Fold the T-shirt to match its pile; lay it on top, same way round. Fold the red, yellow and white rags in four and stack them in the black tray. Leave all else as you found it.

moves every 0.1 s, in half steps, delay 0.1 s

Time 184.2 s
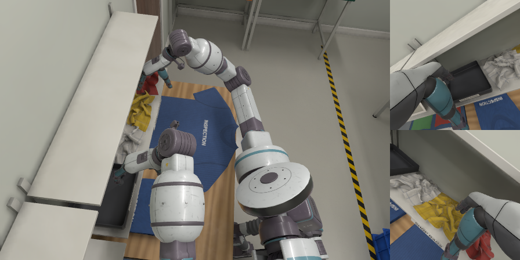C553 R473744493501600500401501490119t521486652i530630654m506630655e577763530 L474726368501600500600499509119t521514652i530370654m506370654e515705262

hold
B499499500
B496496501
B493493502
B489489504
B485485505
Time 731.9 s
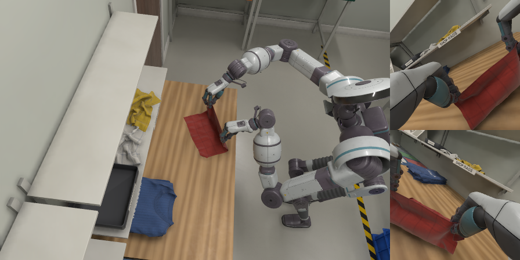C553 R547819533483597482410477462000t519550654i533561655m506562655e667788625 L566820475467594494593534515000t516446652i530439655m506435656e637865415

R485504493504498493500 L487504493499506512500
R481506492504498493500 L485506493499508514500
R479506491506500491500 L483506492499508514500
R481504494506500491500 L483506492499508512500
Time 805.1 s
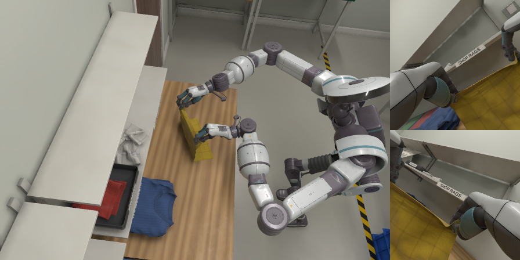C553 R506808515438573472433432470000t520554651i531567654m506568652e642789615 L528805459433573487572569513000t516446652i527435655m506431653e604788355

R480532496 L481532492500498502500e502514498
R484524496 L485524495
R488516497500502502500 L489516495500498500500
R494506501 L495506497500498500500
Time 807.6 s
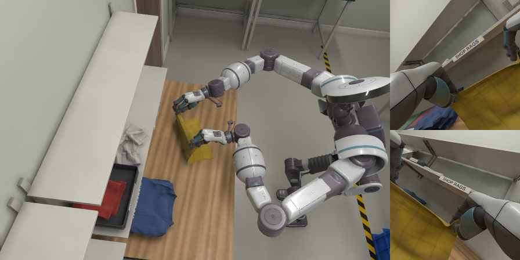C553 R503816514437572472434431471000t520554651i531567654m506568652e641796613 L524814458432572486571569514000t516446652i527435655m506431653e604792356

R514522509502502498500 L509522504
R516524510 L513526505e502508500
R520524513500502498500 L515526507500500498500e500506502
R522524513500502498500 L516524510500502498500
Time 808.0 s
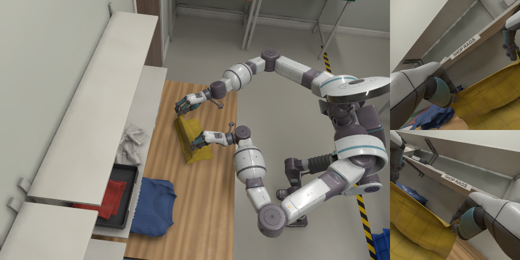C553 R506821515437573473433432471000t520554651i531567654m506568652e643799614 L526818459433573487572569513000t516446652i527435655m506431653e604794356

R524522513500502498500 L521526509498502498500
R528522512500502498500 L524524510498500498500
R530520513502502498500e525502516 L528522510501500496500
R532518513 L531522509
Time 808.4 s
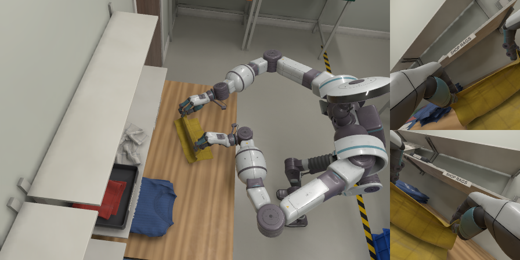C553 R512826519438574474432433472000t520554651i531567654m506568652e649802617 L532824462434574489573567513000t516446652i527435655m506431653e605797357

R532516513500500498500 L529520509498502498500
R530520513501502496500 L529522509499502496500e499508504
R526518512 L527520508e499508504
R524518510 L523520507e499510504
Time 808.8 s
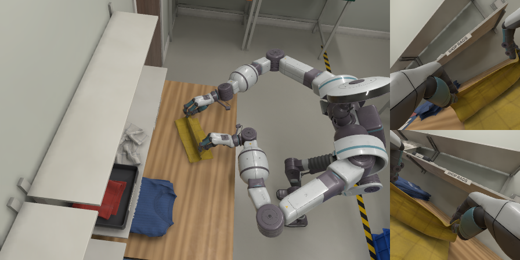C553 R518830521439575475430434472000t520554651i531567654m506568652e653802620 L537828464435575489574566512000t516446652i527435655m506431653e605799357

R523514509500500498500 L523520507501500496500
R523516509503500497500 L521518507
R521514507503500497500 L520516504
R521514507501502496500 L520516504498500498500
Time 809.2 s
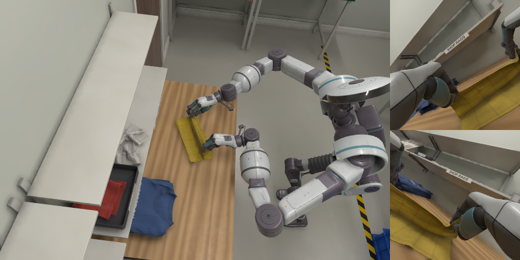C553 R523833522440576476429435471000t520554651i531567654m506568652e657803622 L542832465436576490575565512000t516447652i527435655m506431653e605802359

R517512508 L518514504499500496500
R513510507 L516512504
R509508504502500498500 L510508502
R505506503 L506506501
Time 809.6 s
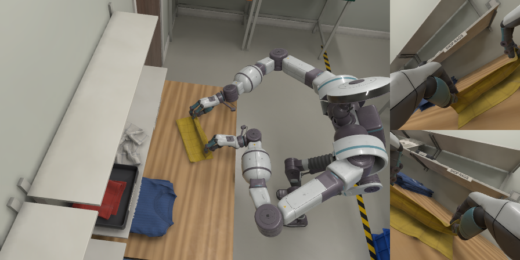C553 R527836523441577476428437471000t520554651i531567654m506568652e661804624 L546835466438577490577563512000t516447652i527435655m506431653e605805360

hold
L500500498500500498500
Le499492496
hold
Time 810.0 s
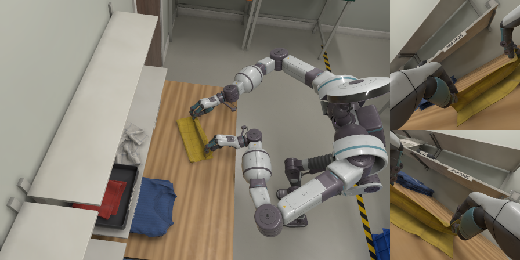C553 R527836524441578477428437471000t520554651i531567654m506568652e661804624 L547836467438578490577563512000t516447652i527435655m506431653e605805360

hold
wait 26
R496494501 L495492497
R492486498 L491484496500498502500
R486478497500500502500 L485476495499498504500
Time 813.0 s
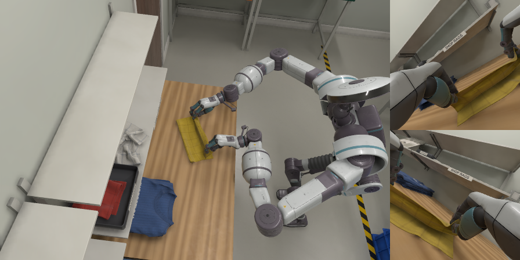C553 R527835523441578477428437471000t520554651i531567654m506568652e660803623 L546835466438578490577563512000t516447652i527435655m506431653e605804359

R480474496499500504500 L481472494
R475468494499498504500e481486494 L476466490499500504500e498476491
R471464493499498504500e477482493 L472462490499500504500e498472491
R471464493499500504500e477484491 L469460491499500504500e495474493
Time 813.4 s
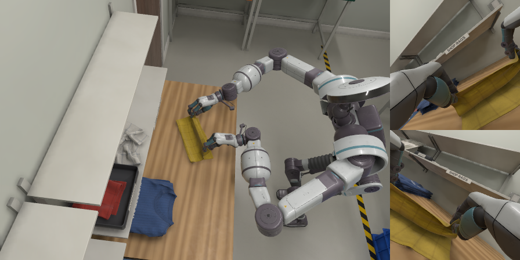C553 R523830522440576476429435471000t520554651i531567654m506568652e657802622 L542830465436576490575565512000t516447652i527435655m506431653e605801359

R470466495 L471462491e497478493
R469468493500500502500 L470466489500498502500e498478491
R469468493499500504500 L468466489499500504500
R467472493 L466468488
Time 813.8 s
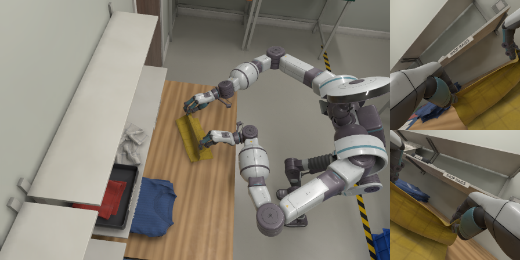C553 R516823520439575475431434471000t520554651i531567654m506568652e651798620 L535821463435575489574566512000t516447652i527435655m506431653e604795357

R463472490500502502500 L464468488
R461472491 L462468487500500502500
R461474491500502502500 L462470487500502502500e503480488
R465478492500502502500 L468476489e503480488
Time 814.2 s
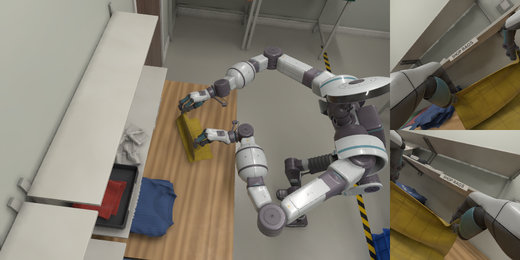C553 R509818518438574475431433472000t520554651i531567654m506568652e646796617 L528815461434574489573567511000t516447652i527435655m506431653e604793356

R473482494500502502500 L474482490e502486490
R480492496500502502500 L481490494e501494494
R488502499 L488500497500500502500e501500494
R491514502 L492514498e501504496
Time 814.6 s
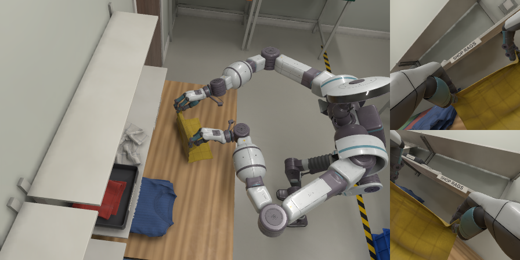C553 R503814516437573475432432473000t520554651i531567654m506568652e641796613 L522812459433574490573568511000t516447652i527435655m506431653e604790355

R496524501 L495524497
R496530499 L497530497
R496530501 L498534498
R500530502 L500532498
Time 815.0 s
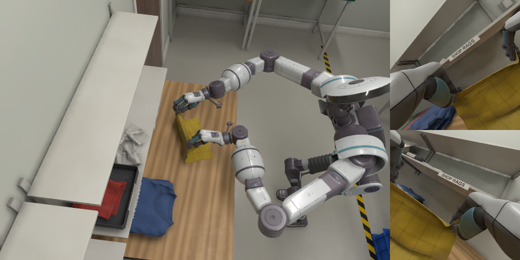C553 R502819516437573475432432473000t520554651i531567654m506568652e641799612 L522816459433573489573568511000t516447652i527435655m506431653e605792355

R505528503e506514499 L504530501e504512499
R513526507500500498500 L512526503500500498500e502508500
R523524509 L523526505e502512502
R530522511502498498500 L531526509500498498500e501516504
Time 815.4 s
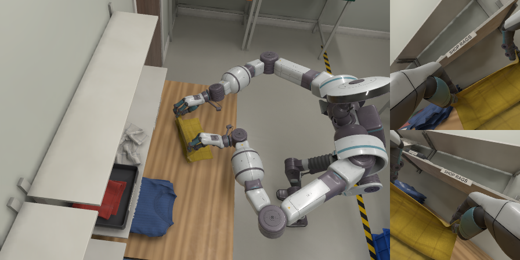C553 R503825516437574475431432473000t520554651i531567654m506568652e643802612 L523823459433574490573568511000t516447652i527435655m506431653e605795355

R534522512502498498500 L535526510501498496500e500516508
R536520514501498496500 L537522510501498496500e498514508
R534520512 L535522508499498496500e498514508
R530516511502500498500 L531520509e499510506
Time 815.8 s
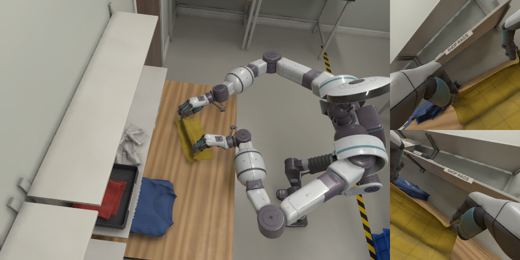C553 R512830519439575475430434472000t520554651i531567654m506568652e649803617 L531829462435575490574566512000t516447652i527435655m506431653e605800357

R527516508503500497500 L527520506
R524514510 L525518506500498498500
R524514510500500498500 L525516506501498496500
R524514510500502498500 L525514508499500496500
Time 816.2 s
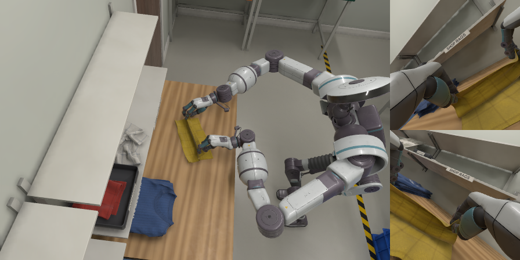C553 R518834521440576475429435471000t520554651i531567654m506568652e654804620 L537833464436576490575565513000t516447652i527435655m506431653e605802358

R523512509 L525514506
R521510509500500498500 L523514505
R517508508501500496500 L520510504500500498500e500502502
R513506505 L514506503
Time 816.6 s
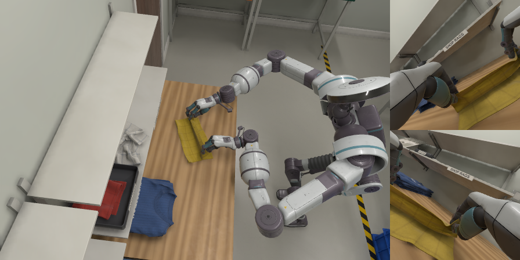C553 R522836522441577476429436471000t520554651i531567654m506568652e657805621 L542836465437577490576564512000t516447652i527435655m506431653e606804359

R509502504 L508504502
L504502501
hold
R500502502
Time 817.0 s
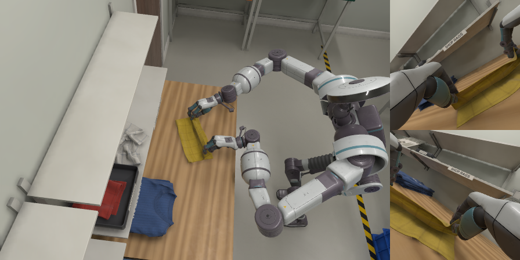C553 R524837523442578476428437471000t520554651i531567654m506568652e658804622 L544837466438578490577563512000t516447653i527435655m506431653e606805359

hold
hold
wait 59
R502502502502502500500 L502502500500502498500
R505504505 L504506501
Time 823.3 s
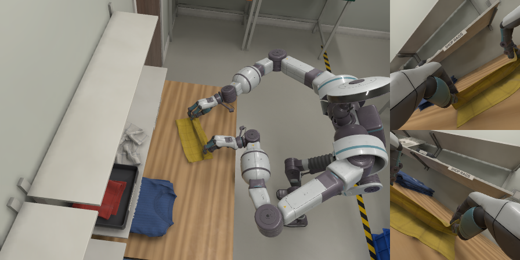C553 R524837523442578476428437471000t520554651i531567654m506568652e658805622 L544837466438578490577563512000t516447653i527435655m506431653e606805359

R507508504500500498500 L508508500
R509510504500500498500 L510510502
R511510507 L512512503498500498500
R513512507502500498500 L514514503
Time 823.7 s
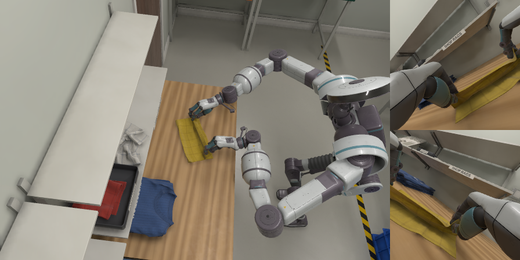C553 R526839523442578477427438471000t520554651i531567654m506568652e660805623 L546839466439579490578562512000t516447653i527435655m506431653e606806359

R513512505 L516512504
R511510505 L514512503
R509508506 L512510501e500502502
R507506506 L510508500e498500502
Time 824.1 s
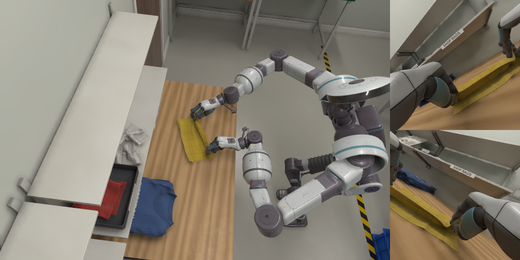C553 R529842524443579477427439470000t520554651i531567654m506568652e662806624 L549842467439579490578562512000t516447653i527435655m506431653e606808360

R505504503 L506504501e498498502
R503502503 L504502501500500500500i502520492
R501498504t503510496i499489496m500498500 Lt508483493i502515494m500504498
R502498502t502499500i499498499m500501501 L500498498t506494498i503506498m500504500
